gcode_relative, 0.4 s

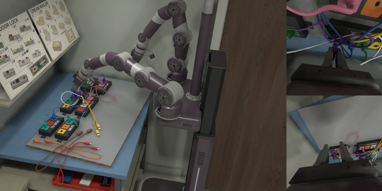R 335 -260 207, 25 -2 -97, 8 100 0, 36. L 679 -96 88, 53 -5 -85, 10 99 0, 15. Base. Camera -19 1512 1074, 14 -85 -51, -98 -19 6

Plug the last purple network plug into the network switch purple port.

T1 G91 G1 X-0.3 Y0.1 Z0.0
T2 G91 G1 X-23.5 Y11.1 Z0.5 A0.0 B0.0 C0.0 S5.0
